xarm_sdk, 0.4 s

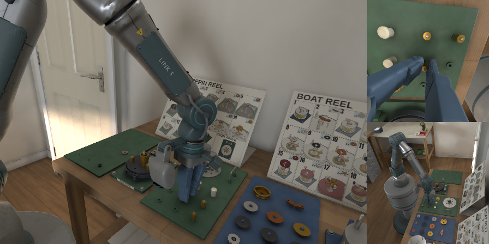R 62 -443 27, -2 4 -100, -40 92 4, 10. Base. Camera -368 -244 431, 86 -35 -37, -35 -93 7
arm.set_servo_cartesian([62.2, -442.6, 26.8, 177.4, 0.2, -156.4])
arm.set_gripper_position(98)
base.move(0.0, 0.0, 0.0)

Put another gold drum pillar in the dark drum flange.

arm.set_servo_cartesian([63.2, -442.2, 33.6, 177.5, 0.2, -156.4])
arm.set_gripper_position(75)
base.move(0.0, 0.1, 0.0)
